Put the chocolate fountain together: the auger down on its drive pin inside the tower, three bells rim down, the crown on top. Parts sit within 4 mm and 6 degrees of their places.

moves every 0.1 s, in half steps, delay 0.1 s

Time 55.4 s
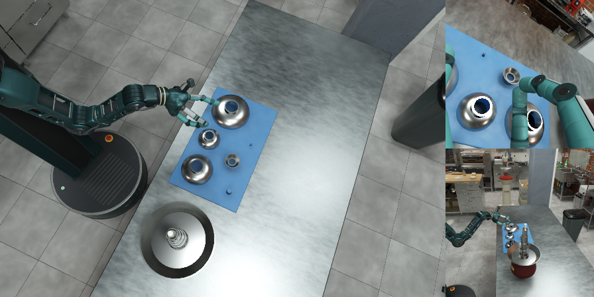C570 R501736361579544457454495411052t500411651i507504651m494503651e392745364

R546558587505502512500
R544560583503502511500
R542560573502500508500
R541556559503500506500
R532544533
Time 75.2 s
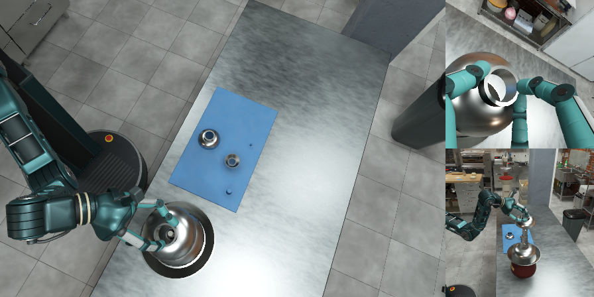C570 R476666256573553457454492412031t500452655i504502650m483510655e405690293

hold
R503506504496502503500
R504514509491500504500
R505522512485500507500
R506528515481500510500
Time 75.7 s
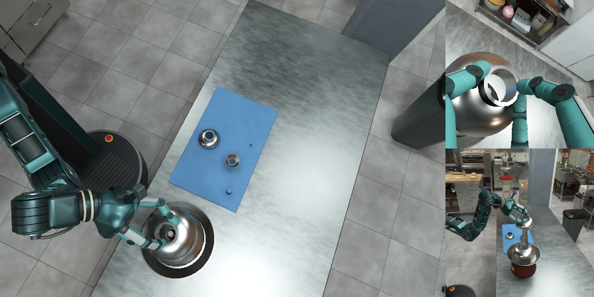C570 R476669257571553454454485413031t500452655i504502650m483510655e406693295

R507532513484500509500
R502542508487500507500
R501558503493500505500
R500574500
R500576500
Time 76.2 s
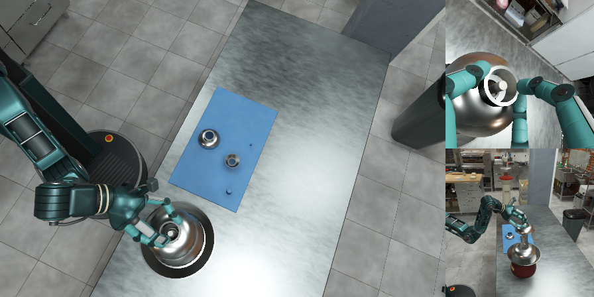C570 R477683259568552448455474415031t500452655i504502650m483510655e407704300

R499566502
R499548502
R499532502
R500530500t500493495i496498499
R503526499t500493494i495497498
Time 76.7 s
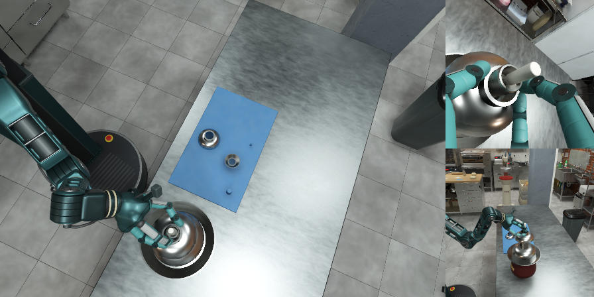C570 R477694259569551448455474415032t500451654i505503650m484509655e403713304

R502536501t500493494
R502534501t500497495
R499534502t500502499i499500499
R499532502t500507503i502501500
R499526502
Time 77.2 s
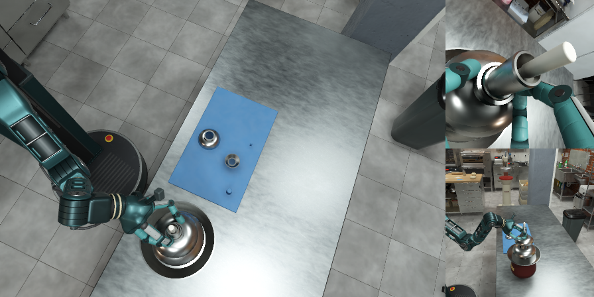C570 R477704259568552448455474415030t500443649i503502650m491505652e401718307

R500522500i501501500
Ri499499500
R500504500i497498499
Rt500505500i495497499m504497498
Ri494496497
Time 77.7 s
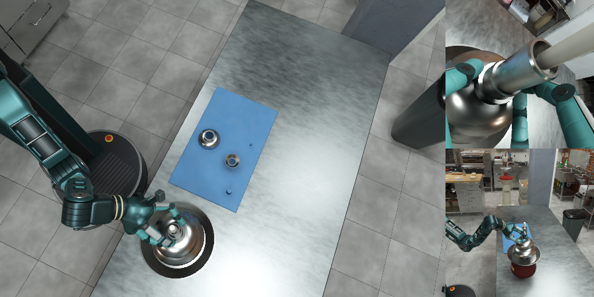C570 R477707259568552448455474414032t500445651i505503651m490506653e400720308

R500500500500500500500t500488500i493496496m507496496
Rt500484499i493496495m511494495
Rt500480498m510494495
Rt500489499i498499498
R501500503t500496501i500500499
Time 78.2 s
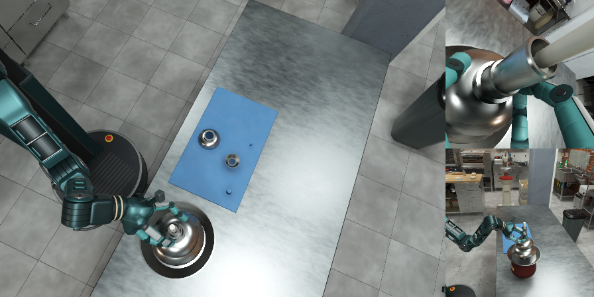C570 R477707259568552449455474414042t500426650i504502650m492505652e400720308

Rt500499502
Rt500498502i499500500
Rt500497501
hold
hold
